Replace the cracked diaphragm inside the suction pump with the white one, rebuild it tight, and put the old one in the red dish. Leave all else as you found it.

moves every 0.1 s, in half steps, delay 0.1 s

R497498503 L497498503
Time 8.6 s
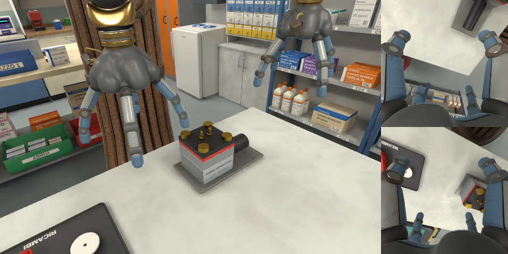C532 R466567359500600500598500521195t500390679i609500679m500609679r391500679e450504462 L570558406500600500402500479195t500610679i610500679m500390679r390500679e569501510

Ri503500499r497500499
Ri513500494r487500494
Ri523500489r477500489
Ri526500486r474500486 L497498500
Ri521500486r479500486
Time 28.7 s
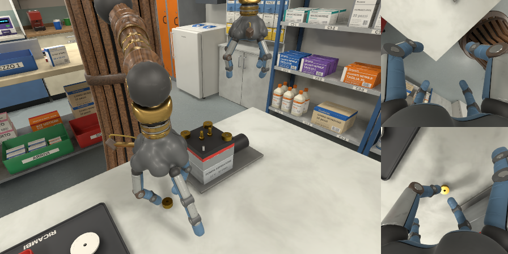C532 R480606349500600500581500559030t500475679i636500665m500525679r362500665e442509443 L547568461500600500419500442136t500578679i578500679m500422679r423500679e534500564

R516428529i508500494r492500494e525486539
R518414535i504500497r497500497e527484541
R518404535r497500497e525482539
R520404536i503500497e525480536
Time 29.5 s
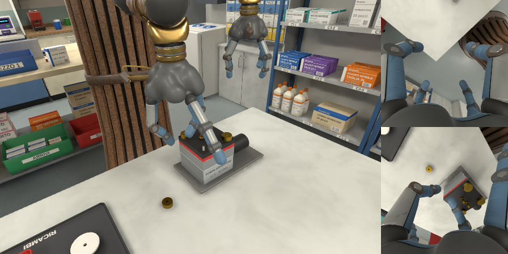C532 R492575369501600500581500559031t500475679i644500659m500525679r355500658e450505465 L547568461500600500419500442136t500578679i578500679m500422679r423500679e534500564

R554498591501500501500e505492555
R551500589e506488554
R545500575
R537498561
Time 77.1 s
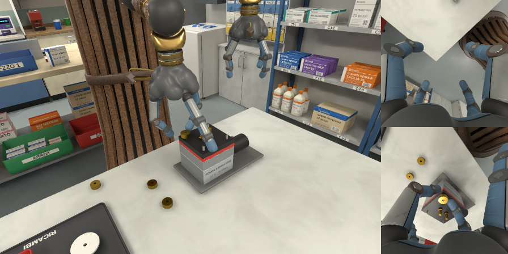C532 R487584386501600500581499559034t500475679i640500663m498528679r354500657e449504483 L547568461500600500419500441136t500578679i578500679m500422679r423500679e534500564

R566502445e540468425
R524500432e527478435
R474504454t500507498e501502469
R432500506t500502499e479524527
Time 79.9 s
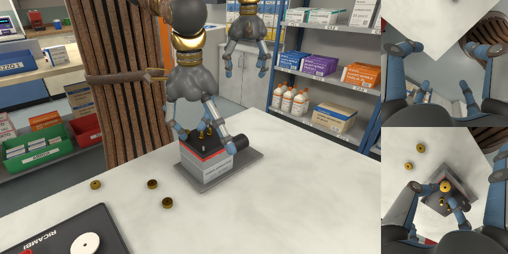C532 R497584380499600500581501558032t500473680i640500663m500525679r354500657e454499473 L547569461500600500419500442136t500578679i578500679m500422679r423500679e534500564

R427494556t500500499e466528569
R469496567t500499500e479514560
R515500543m509492497
R539502504m502496499
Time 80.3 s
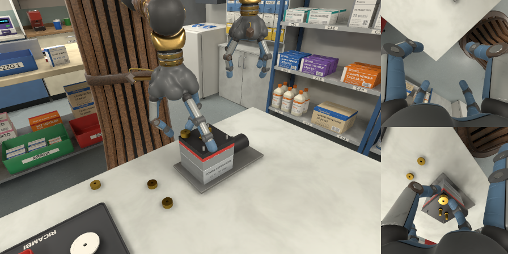C532 R487583386501600499581500559033t500475678i640500663m499528680r354500657e449504483 L547568461500600500419500441136t500578679i578500679m500422679r423500679e534500564

R532502473m500499500
R510500469
R495498483
R492498497
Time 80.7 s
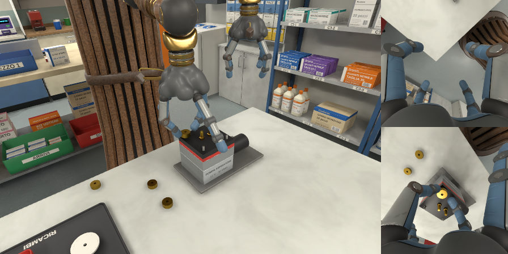C532 R493584383500600500581500559032t500473679i640500663m500525679r354500657e452502478 L547569460500600500419500442136t500578679i578500679m500422679r423500679e534500564

hold
R496496504
hold
hold
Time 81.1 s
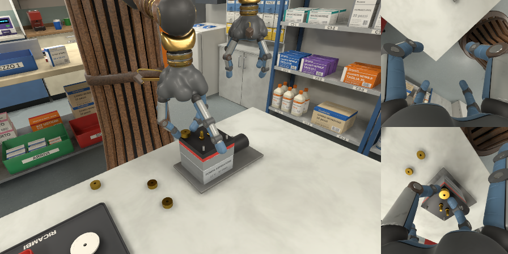C532 R492584383500600500581500559031t500474679i640500663m500525679r354500657e451502478 L547568461500600500419500442136t500578679i578500679m500422679r423500679e534500564

hold
R497500500
hold
R496498501
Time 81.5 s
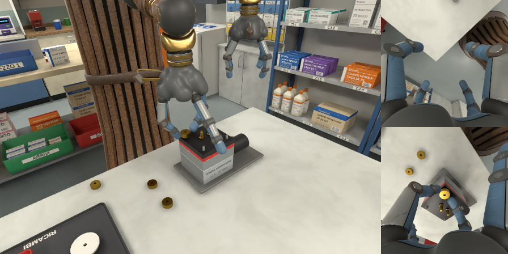C532 R492584382500600500581500559031t500474679i640500663m500525679r354500657e451502478 L547568460500600500419500442136t500578679i578500679m500422679r423500679e534500564

hold
hold
hold
R505498479
R506498465e516486461
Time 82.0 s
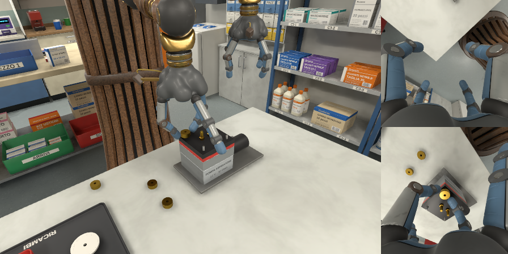C532 R492584382500600500581500559031t500474679i640500663m500525679r354500657e452502476 L547568461500600500419500442136t500578679i578500679m500422679r423500679e534500564

R474498502e498500507
R448498550e475520561
R470498562
R514498542m505493497
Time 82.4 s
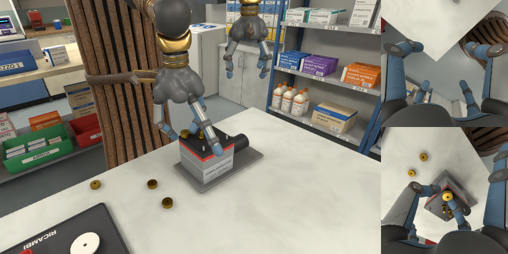C532 R487584384500600500581500559035t500474679i640500663m498529681r354500657e449504483 L547569460500600500419500442136t500578679i578500679m500422679r423500679e534500564

R553500489m501498499
R560502444e537470425
R524500440
R482500462t500505498
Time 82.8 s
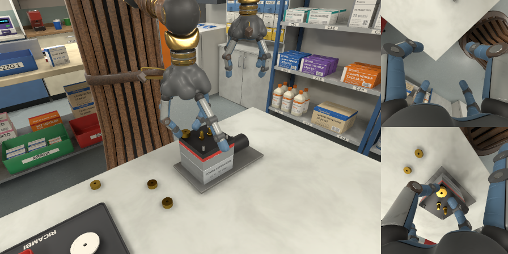C532 R497584381500600500581500559033t500472680i640500663m500525679r354500657e454499473 L547568461500600500419500442136t500578679i578500679m500422679r423500679e534500564

R459500500
R463498531t500501500
R484500533
R501504521t500499500
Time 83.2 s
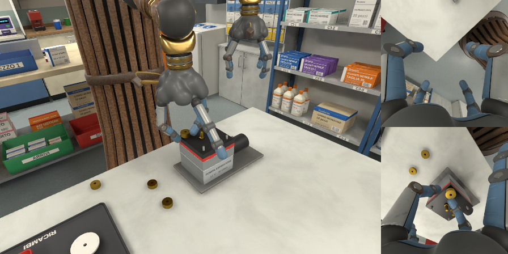C532 R491584380500600500581500559032t500475679i640500663m498527679r354500657e452502476 L547568460500600500419500442136t500578679i578500679m500422679r423500679e534500564

R507504507m503497499
hold
Rm500499500
hold
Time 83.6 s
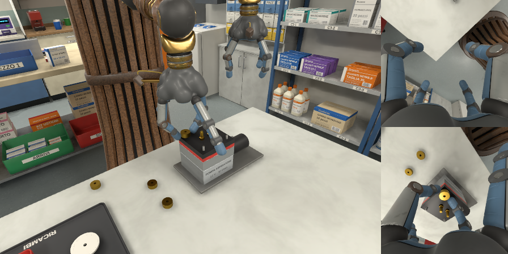C532 R492585382500600500581500559031t500474679i640500663m501525679r354500657e451503478 L547569460500600500419500442136t500578679i578500679m500422679r423500679e534500564

Rm499500500
hold
R497496506
Re506492503
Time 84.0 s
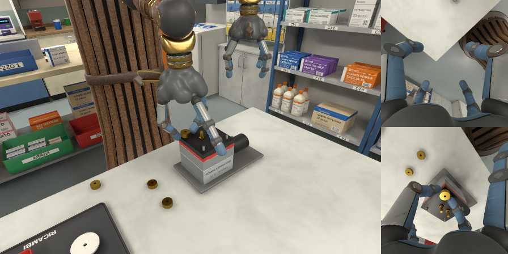C532 R492585382500600500581500559031t500474679i640500663m500525679r354500657e451503478 L547568461500600500419500442136t500578679i578500679m500422679r423500679e534500564

R497498503
hold
hold
hold
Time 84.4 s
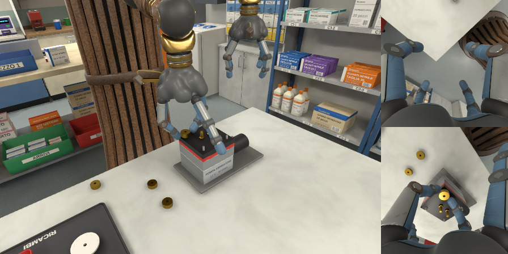C532 R492585383500600500581500559031t500474679i640500663m500525679r354500657e451502478 L547568461500600500419500442136t500578679i578500679m500422679r423500679e534500564

Rt500504500m500495500
Rt500509500
Rt500505500m500495500
Rt500500499m500498499
Rt500503497i504500496m500492495r502500502
Rt500508496i501500500m500487493r507500506
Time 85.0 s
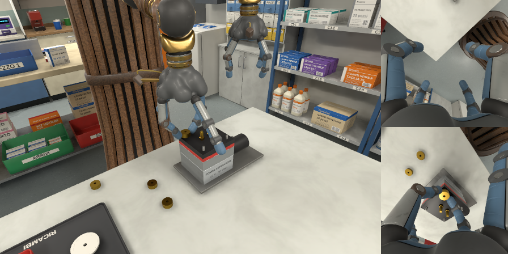C532 R492585383500600500581500559024t500478679i640500663m500522680r354500657e451502478 L547568461500600500419500442136t500578679i578500679m500422679r423500679e534500564

R497498503500494500500t500510495i496500503m500485492r508500506
R497496503500480500500i494500505r508500506
R499494501500468500500i492500506r508500506
R499492501500464500500i492500506r508500505
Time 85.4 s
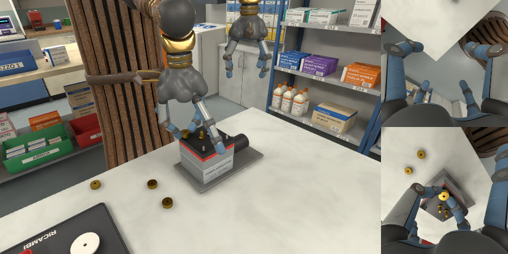C532 R492585383500600500575500567021t500479678i636500666m499520678r363500664e450504478 L547568461500600500419500442136t500578679i578500679m500422679r423500679e534500564

R499492501499470499500i494500504r508500505
R499492501499484499500t500509495m501487493r508500505
R497494503r508500505
R497492500i497500501r508500505
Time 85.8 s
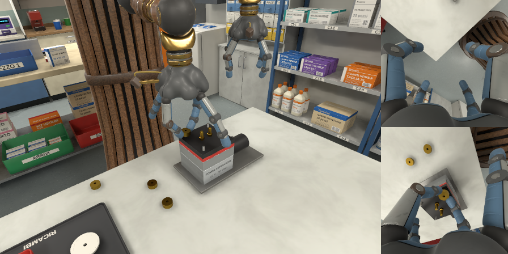C532 R492584383500600499562500579021t500479678i628500671m499520678r371500670e448505478 L547568461500600500419500442136t500578679i578500679m500422679r423500679e534500564

R497486500i497500502m501487493r509500504e511490500 L495500494
R499478501i496500502r508500504 L485500481
R497472503i495500503 L477502464
R497466503i497500501 L468502445e515536445
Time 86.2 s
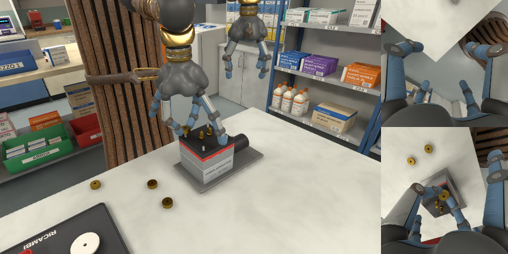C532 R492580383500600500562500579021t500479678i624500673m499520678r383500676e450504479 L546569458500600500419500442136t500578679i578500679m500422679r423500679e535504560

R490468495500502500500i497500501 L460504430e517544430
R474478481501506501500 L454506420e513554417
R455492463501510501500i496500502 L450506413e507558407
R440504449501512499500i495500502 L449506411e500556402
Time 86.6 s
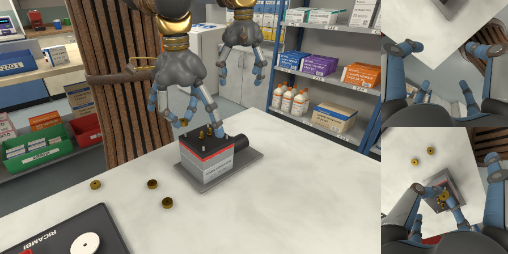C532 R488575380500600500564500577021t500479678i621500675m499520678r384500677e451503476 L537570442500600500419500442136t500578679i578500679m500422679r423500679e537515542

R433520445501514499500 L449506411e493552403
R433540448500514500500 L450506413e484548403
R440556452499512501500 L450504413e477546401
R445564455497512500500 L450506413e470542402
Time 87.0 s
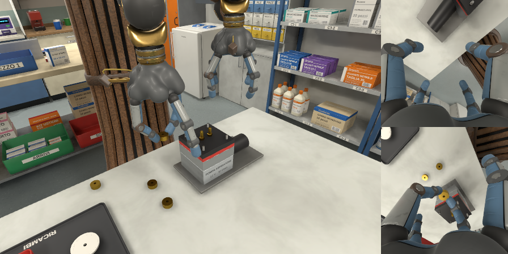C532 R475581368500600501571500570021t500479678i616500677m499520678r384500677e448506467 L527572422500600501419500441136t500578679i578500679m500422679r423500679e534526519

R445568455499512499500 L451506412e462540402
R445568455499512499500 L451506412e453536405
R449566460500512500500 L451506414e450530410
R457560468500510500500 L457504423e451524420
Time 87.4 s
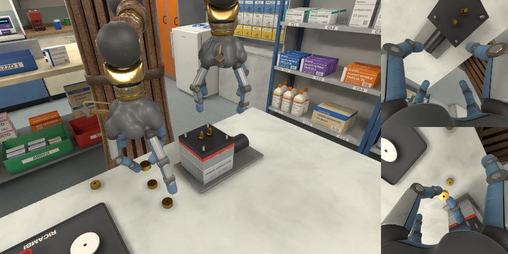C532 R463597358500600501578500563021t500479678i616500677m499520678r384500677e444510458 L516574402500600501419500441136t500578679i578500679m500422679r423500679e524534498

R467556476497510500500 L460504430e439522428
R478550485 L467504441e440518441
R488542492 L472502452e465508453
R492534497 L478502461e506496462
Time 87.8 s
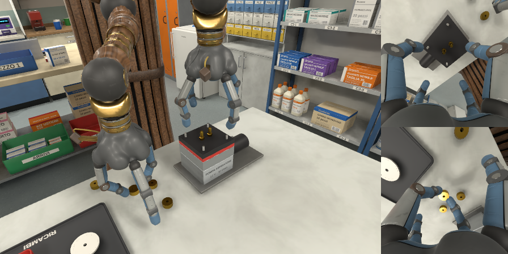C532 R458609353500600500581500559021t500479678i616500677m499520678r384500677e441513452 L508575387500600501419501441136t500578679i578500679m500422679r423500679e513538484

R496526501 L483502470e528490469
R497516500m502487493 L490500477e528490477
R499506501 L495498488e516492488
hold
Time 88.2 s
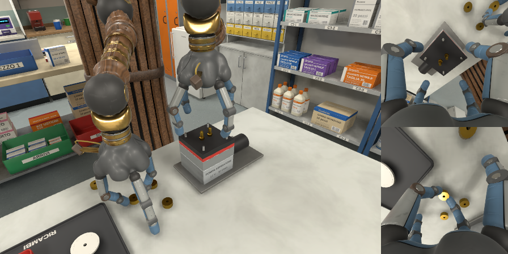C532 R457614352500600500581500559021t500479678i616500677m500520678r384500677e439514451 L505576382501600501419501442136t500578679i578500679m500422679r423500679e517536480

R497498503
hold
hold
hold
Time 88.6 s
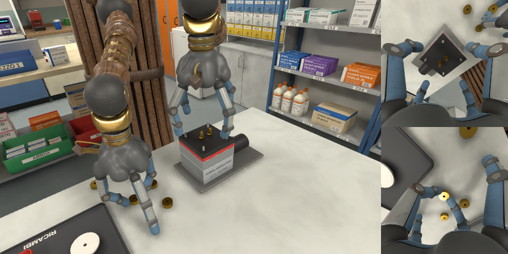C532 R457614352500600500581500559021t500479678i616500677m501520678r384500677e439514451 L505576381500600500419500442136t500578679i578500679m500422679r423500679e517536480

R499498499
L500498500
hold
hold
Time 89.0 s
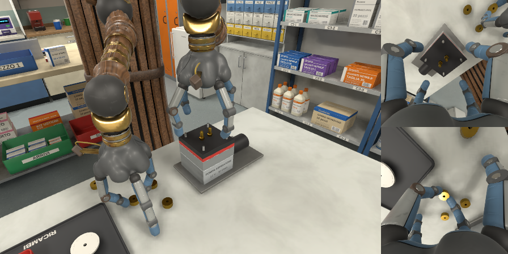C532 R457614352500600500581500559021t500479678i616500677m501520678r384500677e439513450 L505576381500600500419500442136t500578679i578500679m500422679r423500679e517536480

Rm500488494 L497500503r501500500
Rt500504498m500494497 L498508504t500495500i495500500m500505500r504500500
Rt500499500m501500500 L498518504
R499496501m500501500 L500530503
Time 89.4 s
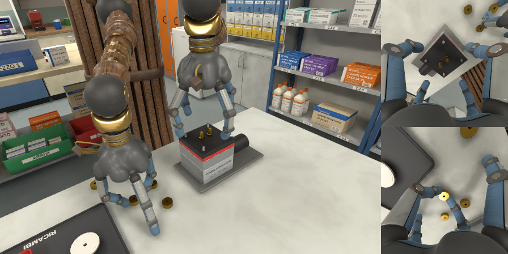C532 R457614352500600500581500559022t500479678i616500677m500520678r384500677e439513451 L505577381500600500419500442132t500576679i576500679m500424679r425500679e517536480

Rt500499500m500501500 L500542503i497500500m500503500r503500500
R499494501t500498500m500502500 L499556501t500495499i492500499m500508499r509500499
R496492501t500497499m500503499 L499564501t500499500i498500500m500502500r502500500
R496480501t500498500i502500499r498500499 L500556503i502500500m500498500r498500500e497502508
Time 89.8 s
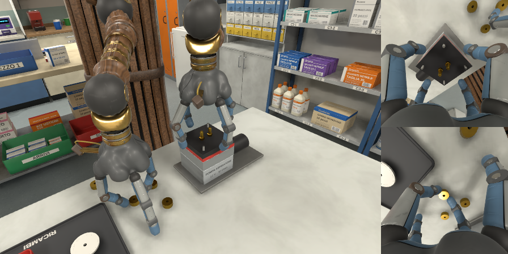C532 R457613352500600500581500559027t500476678i616500677m500523678r384500677e439513451 L506590381500600500419501442120t500571679i569500678m500431678r431500678e514537483

R499466501t500498500i515500492m500503500r485500492 L499544501t500502500e503500506
R500452503t500499501i520500488m500503501r483500491 L499532501
R499446501i520500488r481500488 L498520504
R497456503i516500489r484500489e515486502 L497508503
